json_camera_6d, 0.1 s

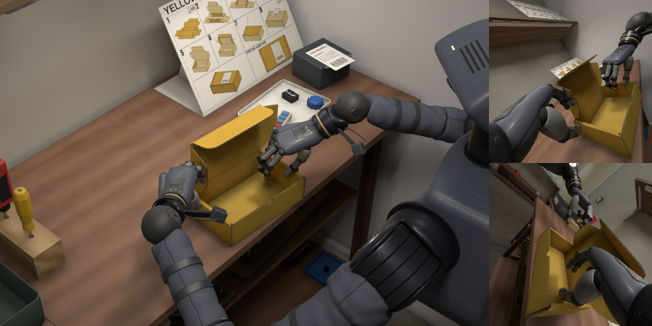R 73 20 1748, -37 67 65, -87 0 -50, 41, tips 16 18 124, 24 74 125, 6 74 125, -10 40 66, -21 39 60. L -97 61 1624, 21 26 94, 2 96 -27, 41, tips 15 -19 125, 23 -75 125, 6 -75 125, -10 -40 66, -21 -39 59. Base. Camera 1227, 1 -76 -64
{"right": {"position": [0.073, 0.020, 1.748], "rotation": [0.328, 0.746, -0.579, -0.869, -0.002, -0.495], "gripper": 0.041, "thumb": [0.016, 0.018, 0.124], "index": [0.024, 0.074, 0.125], "middle": [0.006, 0.074, 0.125], "ring": [-0.010, 0.040, 0.066], "little": [-0.021, 0.039, 0.060]}, "left": {"position": [-0.097, 0.061, 1.624], "rotation": [0.978, -0.069, -0.195, 0.016, 0.964, -0.266], "gripper": 0.041, "thumb": [0.015, -0.019, 0.125], "index": [0.023, -0.075, 0.125], "middle": [0.006, -0.075, 0.125], "ring": [-0.010, -0.040, 0.066], "little": [-0.021, -0.039, 0.059]}, "base": [0.000, 0.000, 0.000]}

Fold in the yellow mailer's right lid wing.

{"right": {"position": [0.088, 0.005, 1.755], "rotation": [0.227, 0.727, -0.647, -0.914, -0.070, -0.400], "gripper": 0.040, "thumb": [0.016, 0.018, 0.124], "index": [0.024, 0.074, 0.125], "middle": [0.006, 0.074, 0.125], "ring": [-0.010, 0.040, 0.066], "little": [-0.022, 0.039, 0.059]}, "left": {"position": [-0.084, 0.068, 1.622], "rotation": [0.987, 0.083, -0.136, -0.115, 0.963, -0.245], "gripper": 0.040, "thumb": [0.015, -0.019, 0.124], "index": [0.023, -0.074, 0.125], "middle": [0.006, -0.074, 0.125], "ring": [-0.010, -0.040, 0.066], "little": [-0.021, -0.039, 0.059]}, "base": [0.000, 0.000, 0.000]}
